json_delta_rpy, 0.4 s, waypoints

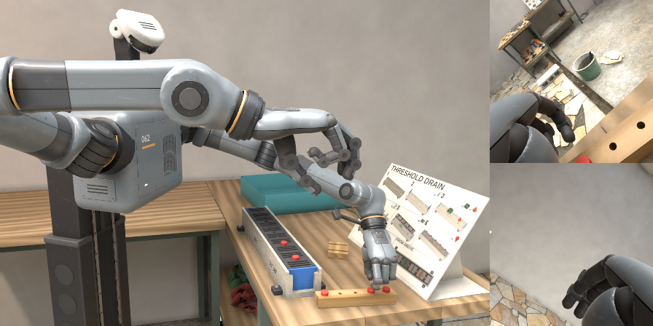R 589 -344 425, 45 22 -87, 79 37 50, 31, tips 17 23 124, 26 71 124, 6 70 124, -13 40 66. L 670 80 51, 1 -2 -100, -39 92 -2, 15, tips 17 -24 108, 26 -68 109, 6 -44 74, -13 -41 66. Base. Camera 645 -904 565, -30 93 -21, 95 31 0

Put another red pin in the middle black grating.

{"right": {"position": {"x": -0.3, "y": 0.7, "z": 0.4}, "thumb": {"thumb_x": 0.2, "thumb_y": 0.2, "thumb_z": 0.0}, "index": {"index_x": -0.5, "index_y": -0.7, "index_z": -0.1}, "middle": {"middle_x": 0.0, "middle_y": 0.4, "middle_z": 0.0}, "ring": {"ring_x": -0.2, "ring_y": -0.2, "ring_z": -0.2}}, "left": {"position": {"x": 1.7, "y": 0.7, "z": -27.0}, "rotation": {"roll": -0.7, "pitch": -0.6, "yaw": 0.1}, "thumb": {"thumb_x": 0.7, "thumb_y": 0.2, "thumb_z": 0.0}, "index": {"index_x": 0.1, "index_y": 0.1, "index_z": 0.0}, "middle": {"middle_x": 0.0, "middle_y": -0.2, "middle_z": -0.8}, "ring": {"ring_x": -0.2, "ring_y": 0.0, "ring_z": -0.7}}}
